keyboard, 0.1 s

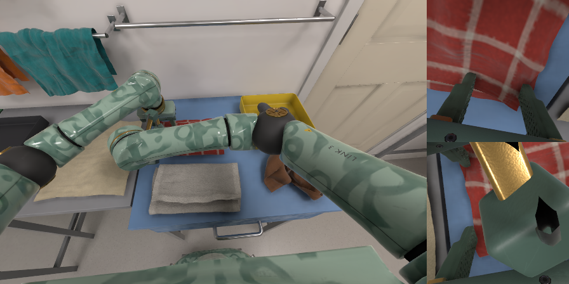R -176 454 294, -5 84 54, 100 1 9, 52. L -181 465 402, -2 97 24, -100 0 -9, 52. Base. Head -5 55. Camera 1281, 0 82 57, 100 0 0

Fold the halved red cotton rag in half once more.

R> f4 L> a1 f1
